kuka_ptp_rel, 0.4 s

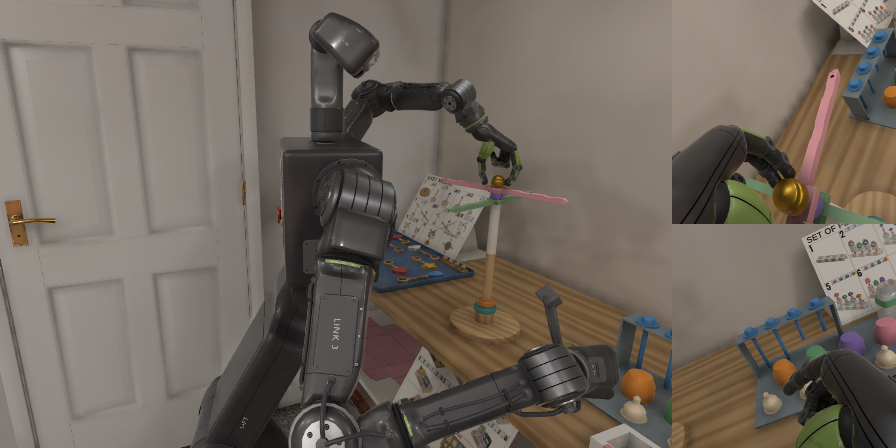R joints -17 29 23 120 81 -57 23, 397 -254 971, 19 85 -49, 98 -19 4, 47, tips 15 4 125, 16 89 126, 6 43 74, -10 40 66, -21 39 60. L joints 137 49 -115 115 95 -63 49, 457 160 1198, -1 0 -100, -96 29 1, 38, tips 15 -20 124, 24 -73 125, 6 -73 126, -10 -40 66, -21 -39 60. Torso joints 473. Base. Camera -79 -857 1383, 13 95 -27, 99 -14 0

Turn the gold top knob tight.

R: PTP_REL {A1 -0.04, A2 -0.06, A3 -0.03, A4 -0.07, A5 0.02, A6 0.05, A7 -0.15}
R: GRIP(46.8)
L: PTP_REL {A1 4.13, A2 -15.09, A3 -4.65, A4 -2.46, A5 -0.77, A6 -17.15, A7 44.70}
L: GRIP(38.0)
